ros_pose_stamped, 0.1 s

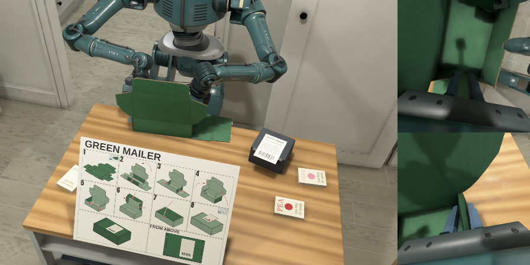R 519 -84 914, 64 3 -77, 6 -100 1, 22. L 468 105 947, -15 -22 -96, -99 -5 16, 20. Base. Camera 1521 287 1895, -71 -10 -70, -19 98 5
right_pose: {position: {x: 0.5185, y: -0.0844, z: 0.9142}, orientation: {x: -0.940, y: -0.031, z: -0.340, w: 0.007}}
right_gripper: {position: 0.0220}
left_pose: {position: {x: 0.4681, y: 0.1046, z: 0.9467}, orientation: {x: 0.723, y: -0.677, z: 0.023, w: 0.134}}
left_gripper: {position: 0.0200}
base: {forward: 0.0000, left: 0.0000, turn_left: 0.000}

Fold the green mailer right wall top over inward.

right_pose: {position: {x: 0.5205, y: -0.0851, z: 0.9141}, orientation: {x: -0.940, y: -0.031, z: -0.340, w: 0.006}}
right_gripper: {position: 0.0170}
left_pose: {position: {x: 0.4664, y: 0.1054, z: 0.9316}, orientation: {x: 0.726, y: -0.674, z: 0.008, w: 0.140}}
left_gripper: {position: 0.0206}
base: {forward: 0.0000, left: 0.0001, turn_left: 0.000}
